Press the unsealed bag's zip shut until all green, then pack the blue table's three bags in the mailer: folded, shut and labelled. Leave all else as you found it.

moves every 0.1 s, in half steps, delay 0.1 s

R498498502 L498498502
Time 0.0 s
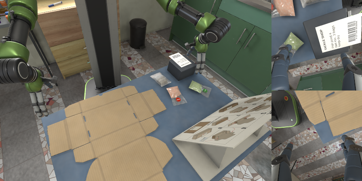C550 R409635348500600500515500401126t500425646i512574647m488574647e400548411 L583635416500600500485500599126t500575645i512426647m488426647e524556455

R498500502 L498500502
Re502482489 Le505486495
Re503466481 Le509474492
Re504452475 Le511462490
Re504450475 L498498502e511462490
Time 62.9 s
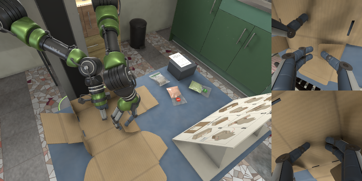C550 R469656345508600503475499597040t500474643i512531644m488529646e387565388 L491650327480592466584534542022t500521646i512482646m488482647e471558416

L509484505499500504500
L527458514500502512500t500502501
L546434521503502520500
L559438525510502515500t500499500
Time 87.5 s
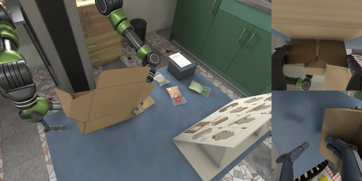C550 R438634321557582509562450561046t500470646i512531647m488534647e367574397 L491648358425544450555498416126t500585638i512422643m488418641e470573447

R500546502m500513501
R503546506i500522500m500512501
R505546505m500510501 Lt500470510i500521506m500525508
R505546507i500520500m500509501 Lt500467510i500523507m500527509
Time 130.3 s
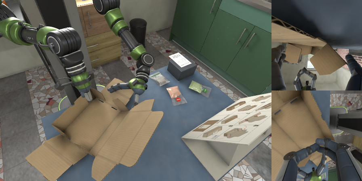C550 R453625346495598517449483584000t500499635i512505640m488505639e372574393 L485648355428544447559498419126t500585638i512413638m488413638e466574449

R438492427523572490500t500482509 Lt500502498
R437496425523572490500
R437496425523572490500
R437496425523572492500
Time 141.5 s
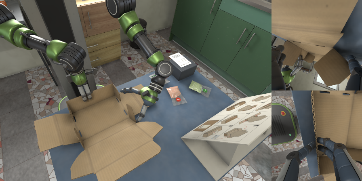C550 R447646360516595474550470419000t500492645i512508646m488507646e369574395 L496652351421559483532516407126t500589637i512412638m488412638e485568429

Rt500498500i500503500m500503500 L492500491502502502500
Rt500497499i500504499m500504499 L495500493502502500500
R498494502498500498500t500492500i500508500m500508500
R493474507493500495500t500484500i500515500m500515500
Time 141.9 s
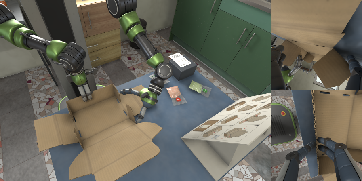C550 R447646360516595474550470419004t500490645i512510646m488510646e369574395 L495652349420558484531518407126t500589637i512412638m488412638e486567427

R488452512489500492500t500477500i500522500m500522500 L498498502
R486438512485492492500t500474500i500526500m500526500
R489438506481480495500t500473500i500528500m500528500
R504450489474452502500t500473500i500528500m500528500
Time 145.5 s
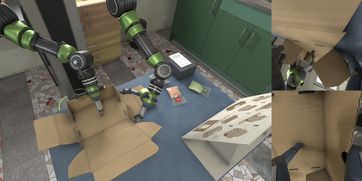C550 R459655355498600503449497586079t500451644i512546647m488547646e372574393 L495652349420559485531518407126t500589636i512412638m488412638e487567426

R499518496511500508500t500507501i500495500m500493500
R500518498513498508500
R500518498513498508500t500506501i500494500m500493500
R498518498513498508500t500506500i500494499m500494500
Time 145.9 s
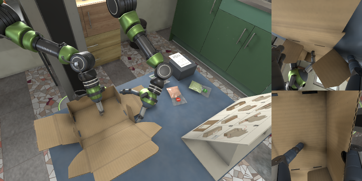C550 R460655353497600505449494586069t500457645i512543647m488543646e375574393 L495652349420559485531518407126t500589637i512412638m488412638e486567426

R498518498513498508500t500506501i500493500m500493500
R498518500513500508500t500506501m500492500
R498518500t500506501i500491500m500491500
Rt500504501i500492499m500492499
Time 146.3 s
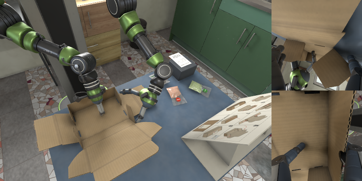C550 R460655352495600508449490585066t500461644i512544647m488544647e376573392 L495652349420559485531518407126t500589637i512412638m488412638e486567426

Rt500501501i500493499m500492499
R496518503509498507500t500500501i500493499m500493499
Rt500499502i500494500m500494500
Rt500498502
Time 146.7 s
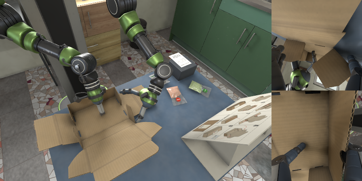C550 R460655352495599509449490585067t500462643i512545647m488545647e377573392 L495652349420559485531518407126t500589637i512412638m488412638e486567426

Rt500497502i500494500m500494500
hold
R495518505i500494500m500494500
Rt500496502
hold
L502502498
hold
Ri500495500
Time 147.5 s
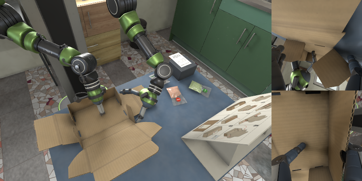C550 R460655352494599509449490585067t500462644i512546647m488545647e377573391 L495652349420559485531518407126t500589637i512412638m488412638e487567426

Rm500495500
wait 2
L497494505489500506500
L491486509480500511500
L483484523472500515500
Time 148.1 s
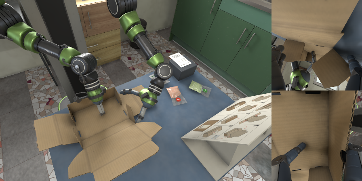C550 R460655352494599509449489585067t500462644i512546647m488546647e377573391 L495652349420558484531517406126t500589637i512412638m488412638e487566426

L477482532470498515500
L472488539471496511500
L472492537477494506500
L478496526484496503500
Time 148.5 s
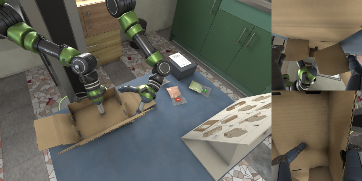C550 R460655352494599509449489585067t500462644i512546647m488546647e377573391 L492649353416548474531504405126t500590636i512412638m488412638e484569432

Lt500498501
hold
Lt500497502
hold
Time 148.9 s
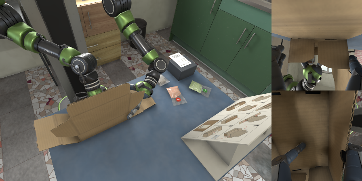C550 R460655352494599509449489585067t500462644i512546647m488546647e377573391 L489648356416545469533498406126t500591636i512412638m488412638e481570436

Lt500497502
L494500501500496500500
L487498504500488502500t500496502
L479498505501482504500
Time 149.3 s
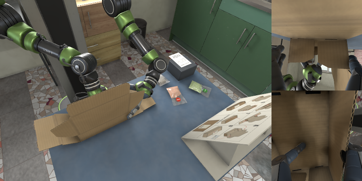C550 R460655352494599509449489585067t500462644i512546647m488546647e377573391 L489648356417545468535498406126t500590636i512412638m488412638e480571436

L478498502499478504500t500496503
L483500497498480502500
L489500494500486500500
hold
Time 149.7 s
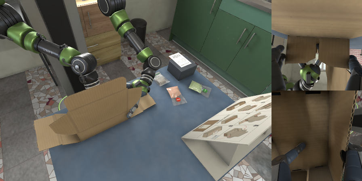C550 R460655352494599509449489585067t500462644i512546647m488546647e377573391 L486648356420543458546499411126t500590636i512412638m488412638e474572442

hold
Lt500496502
Lt500496502
Lt500497502i500505504m500504503
Lt500499501
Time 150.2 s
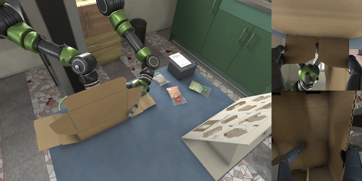C550 R460655352494599509449489585067t500462644i512546647m488546647e377573391 L486648356421544457548499412126t500589637i512412638m488412638e472573444

Li500503502m500499500
L498502498t500492504i500503501m500502501
Lt500489506i500504501m500504502
Li500504502m500505503
Lt500492504i500505502
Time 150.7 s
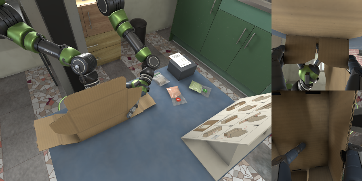C550 R460655352494599509449489585067t500462644i512546647m488546647e377573391 L486648356421544457547499412126t500588637i512415640m488413639e472573444

Lt500493504i500505503m500505503
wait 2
R495512505
R495506505
R495498505
R495494505
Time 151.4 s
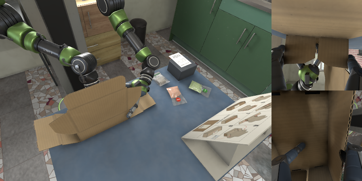C550 R460654352494599510449489585067t500460645i512545647m488544647e377573391 L486648356421544457547499412126t500587638i512415640m488413639e472573444

R496494503
hold
R498498502504500501500i500498499
R498498502
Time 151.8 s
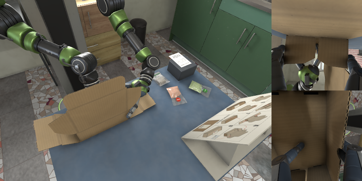C550 R460654353492599512449486585067t500458646i512543647m488542647e377573391 L486648355421544457547499412126t500587638i512415640m488413639e472573444

hold
hold
R497474505
R495448509t500503500i500497500m500496500
R493420509t500514498i500488499m500488498
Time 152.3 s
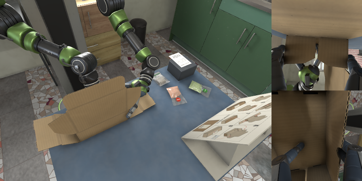C550 R460653353492599513449485585067t500458646i512542646m488542647e377573391 L486648355421544457547499412126t500587638i512415640m488413639e472573444

R493408509t500528493i500478497m500478496 Li500506503
R497402505500504498500t500536487i500471493m500471492
R502402500499512496500t500526490m500477494 Lt500492504i500506503m500505502
R509414494496530490500t500521492i500478494m500476493 Lt500493504i500504502m500505503
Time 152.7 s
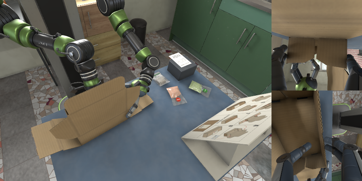C550 R459639354492599513449485585022t500484640i512522644m488523644e374574393 L486648355421544457547499412126t500584640i512419642m488416641e472573444

R515434492493546485500t500513497i500484496m500483496 Lt500494503i500504502m500505502
R518452489492562477500t500482512i500510507m500511507 Lt500494503i500505502m500505503
R520466489492566475500t500481510i500514507 Lt500506497i500496498m500498499
R515478492495548483500t500481508 Lt500509496
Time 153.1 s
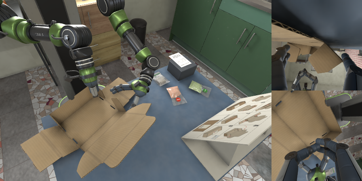C550 R462626353503599511468491594000t500498637i512507641m488506641e373574393 L486648355421544457547499412126t500576644i512424644m488422643e472573444

R507490495t500491503 Lt500511495
Lt500507496m500498499
hold
Lt500501499
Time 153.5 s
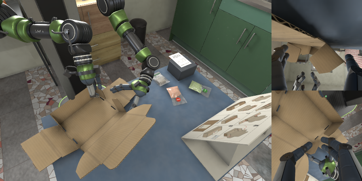C550 R464623351513599507488495599023t500479645i512519646m488520647e373574393 L486648355421544457547499412126t500586640i512419642m488419642e472573444

hold
R484502501501518494500t500499500i500502500m500501500 Lt500499501
R462506500502550486500 Lt500498501
R439512500503580479500 Lt500497502
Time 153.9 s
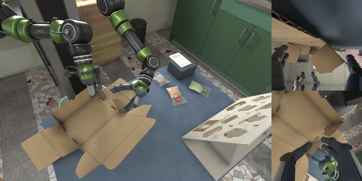C550 R464624351513599507490495599024t500478646i512520646m488520647e373574393 L486648355421544457547499412126t500587639i512419642m488419642e472573444

R429514497502598475500
R425514498502604473500 Lt500498501
R425514498502604473500 Lt500498501
R429516499504604473500
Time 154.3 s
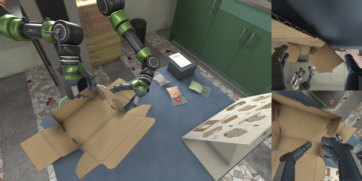C550 R453626351528596498539491592026t500478646i512521646m488521647e363574397 L486648355421544457547499412126t500584640i512419642m488419642e472573444

R433516499508604472500
R439514502514602471500
R444512503520602472500
R450512504526600472500
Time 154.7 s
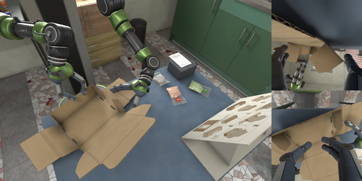C550 R442628350537591482581478554026t500478646i512521646m488521647e355573400 L486648355421544457547499412126t500583641i512419642m488419642e472573444

R454512505528598471500
R456512505530598471500
R459510507532598471500
R462514506532592473500
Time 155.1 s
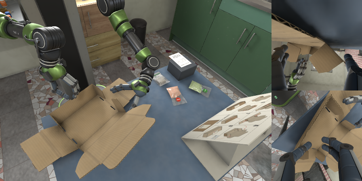C550 R434630351539588473591459497026t500478646i512521646m488521647e351572403 L486648355421544457547499412126t500583641i512419642m488419642e472573443

R468520503529582479500
R480530499525562490500
R493544495521536503500
R505554491518516511500
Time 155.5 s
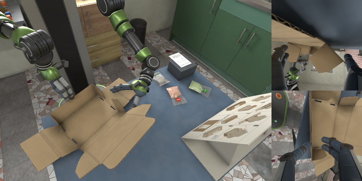C550 R429634351536588469571453448026t500478646i512521646m488521647e350571407 L486648355421544457547499412126t500583641i512419642m488419642e472573443

R512560488517504516500
R511552490512500514500t500505500i500495500m500495500
R507534495
R502516500t500505500i500495500m500495500
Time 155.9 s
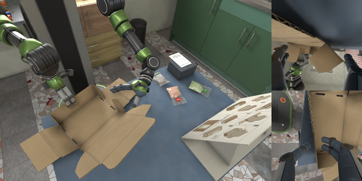C550 R430643349528593476570463439025t500479646i512521646m488520647e358573403 L486648355421544457547499412126t500583641i512419642m488419642e472573443

R500504502500500502500t500505500i500495500m500495500
Rt500505500i500495500m500495500 Lt500500499
Rt500505500i500495500m500495500
R498500500t500505500i500495500m500495500 Lt500501499
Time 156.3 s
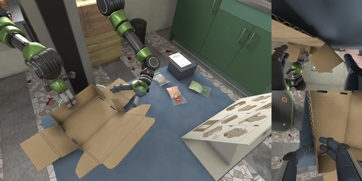C550 R430645349526594477571466439012t500485646i512514647m488514647e360573401 L486648355421544457547499412126t500582641i512419642m488419642e472573444

Rt500506500i500495500m500495500
Rt500506500i500495500m500494500 L499500504504498499500t500508495i500494496m500494496
Rt500506500i500495500m500495500 L497502509510496496500t500508495
Rt500503499i500498500m500498499 L494506511517494495500t500508495
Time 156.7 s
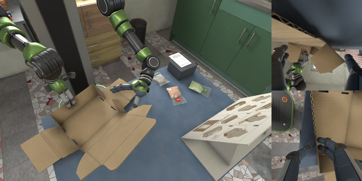C550 R430646349526594477571466439001t500491646i512509647m488509647e360573401 L486648355421544457547499412126t500585639i512417641m488417641e472573444

R498500502502500500500t500507496i500495498m500494497 L492508513521492495500t500502499
R498502500502500502500t500512493i500492495m500490495 L492508515523490494500i500499499m500499499
R500502500t500513493i500490495m500489495 L494508515525490492500t500498501
R502502502502502502500t500513494m500489495 L496508515523490492500t500498501
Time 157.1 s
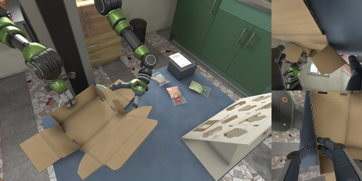C550 R430646349525594478571466438000t500492646i512508647m488508647e360573401 L485650357424551460551508414126t500591636i512413638m488413638e468573447

R507500505502504502500 L500508510521492495500
R511498508502506502500m500489495 L503506506513496496500
R514498510502508502500 L510502500508502499500
R516500510500510502500 L512500498504506499500
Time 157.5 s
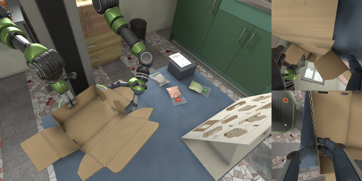C550 R431646350524595479570468437000t500492645i512507646m488507647e361573400 L485652359428558463555517418126t500589636i512412638m488412638e465574450

R518500511500512502500 L515500495502506500500
R522500513500514500500 L519500493500508500500
R527498514502516500500 L523500490500510500500
R529498516502518500500 L526498488500510500500
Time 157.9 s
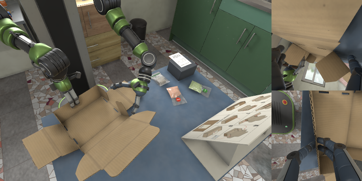C550 R434646351521595477567469432000t500492645i512507646m488507647e363574399 L488652359427559466553518417126t500589636i512412638m488412638e468573447

R531498517500518500500 L530498487500512500500
R529500518500518500500 L532498485500512498500
R531500519500518498500 L532498487500512498500
R531498517500520498500 L530498487500512498500
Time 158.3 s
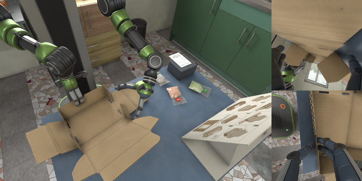C550 R439646354519595475559469426000t500492645i512507646m488507647e365574397 L493652356424559471547518413126t500589636i512412638m488412638e474572441

R531498517500520500500 L530498487500512500500
R529498516500518500500 L528498485500514500500
R527500514502516500500 L528498485500512500500
R520500511 L522498488500510500500
